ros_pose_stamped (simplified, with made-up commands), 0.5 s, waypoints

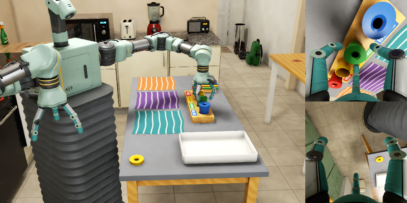R 342 -248 252, 0 0 -100, 0 100 0, 142, tips 0 -82 147, 71 41 147, -71 41 147. L 359 589 83, 0 0 -100, 23 -97 0, 75, tips 0 46 146, 40 -23 147, -39 -23 146. Base. Camera 1195 -689 739, -62 67 -41, 74 67 -3
right_pose: {position: {x: 0.3420, y: -0.2479, z: 0.2519}, orientation: {x: 0.000, y: -1.000, z: 0.001, w: 0.001}}
right_gripper: {position: 0.1421}
right_thumb: {thumb_x: 0.0000, thumb_y: -0.0818, thumb_z: 0.1467}
right_index: {index_x: 0.0707, index_y: 0.0408, index_z: 0.1467}
right_middle: {middle_x: -0.0707, middle_y: 0.0408, middle_z: 0.1467}
left_pose: {position: {x: 0.3593, y: 0.5894, z: 0.0829}, orientation: {x: 0.993, y: 0.114, z: 0.000, w: 0.001}}
left_gripper: {position: 0.0752}
left_thumb: {thumb_x: 0.0000, thumb_y: 0.0459, thumb_z: 0.1461}
left_index: {index_x: 0.0397, index_y: -0.0226, index_z: 0.1466}
left_middle: {middle_x: -0.0392, middle_y: -0.0226, middle_z: 0.1461}
base: {forward: 0.0000, left: 0.0000, turn_left: 0.000}

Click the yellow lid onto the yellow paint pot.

right_pose: {position: {x: 0.3418, y: -0.2486, z: 0.2518}, orientation: {x: 0.000, y: -1.000, z: 0.003, w: 0.000}}
left_pose: {position: {x: 0.3641, y: 0.5470, z: 0.1135}, orientation: {x: 0.994, y: 0.110, z: 0.000, w: -0.002}}
left_gripper: {position: 0.0781}
left_thumb: {thumb_x: 0.0000, thumb_y: 0.0472, thumb_z: 0.1468}
left_index: {index_x: 0.0407, index_y: -0.0236, index_z: 0.1466}
left_middle: {middle_x: -0.0412, middle_y: -0.0236, middle_z: 0.1471}
base: {forward: -0.0001, left: 0.0001, turn_left: 0.000}
